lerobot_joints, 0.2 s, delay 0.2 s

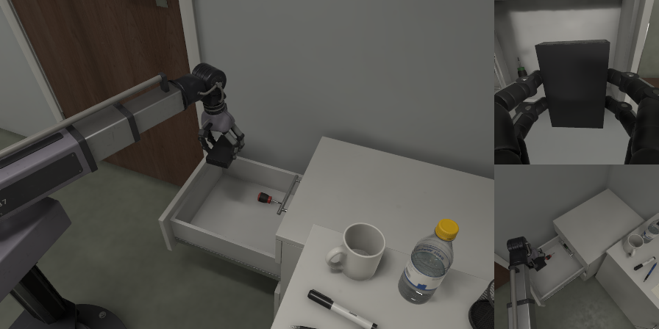R joints -66 98 120 -4 -88 -114, 350 640 647, 8 0 -100, -100 0 -8, 66, tips 18 -43 147, 18 39 147, -18 40 146, -18 -42 147. Torso joints 562. Camera 811 -127 1485, -31 63 -71, 91 41 -4
{"j1.pos": -66.4, "j2.pos": 98.3, "j3.pos": 119.9, "j4.pos": -4.4, "j5.pos": -88.1, "j6.pos": -113.8, "grip.pos": 52, "thumb_x.pos": 18.4, "thumb_y.pos": -43.0, "thumb_z.pos": 146.7, "index_x.pos": 18.4, "index_y.pos": 38.7, "index_z.pos": 146.6, "middle_x.pos": -18.4, "middle_y.pos": 39.6, "middle_z.pos": 146.5, "ring_x.pos": -18.4, "ring_y.pos": -41.8, "ring_z.pos": 146.6, "t1.pos": 561.9}

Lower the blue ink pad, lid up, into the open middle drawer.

{"j1.pos": -66.4, "j2.pos": 98.4, "j3.pos": 119.9, "j4.pos": -4.3, "j5.pos": -88.1, "j6.pos": -113.7, "grip.pos": 41, "thumb_x.pos": 18.4, "thumb_y.pos": -34.7, "thumb_z.pos": 145.9, "index_x.pos": 18.4, "index_y.pos": 21.6, "index_z.pos": 144.0, "middle_x.pos": -18.4, "middle_y.pos": 22.1, "middle_z.pos": 143.8, "ring_x.pos": -18.4, "ring_y.pos": -21.1, "ring_z.pos": 143.8, "t1.pos": 544.1}
